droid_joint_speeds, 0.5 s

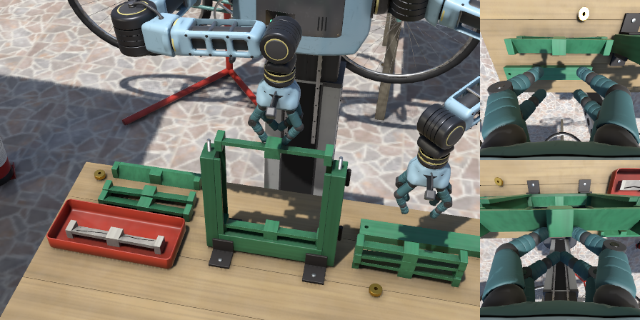R joints 92 18 -82 103 -87 98 -5, 398 4 1108, 2 -1 -100, 0 -100 1, 25, tips 18 -20 130, 19 21 130, -19 5 126, -19 -5 126. L joints 73 77 -88 118 -100 79 -47, 398 316 959, 0 0 -100, 0 -100 0, 43, tips 19 29 131, 19 -29 131, -19 -29 131, -19 29 131. Torso joints 781. Base. Camera 1379 158 1987, -70 -17 -69, -22 98 -2

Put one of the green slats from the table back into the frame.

[-0.01, 0.00, -0.01, 0.00, -0.02, -0.01, 0.00, 0.91, 0.000, 0.000, 0.000, 0.000, 0.000, 0.000, 0.000, 0.000, 0.000, 0.000, 0.000, 0.000, 0.02, -0.05, -0.16, -0.06, -0.06, -0.13, 0.04, 0.62, 0.000, 0.000, 0.000, 0.000, 0.000, 0.000, 0.000, 0.000, 0.000, 0.000, 0.000, 0.000, -0.001, 0.000, 0.000, 0.000]
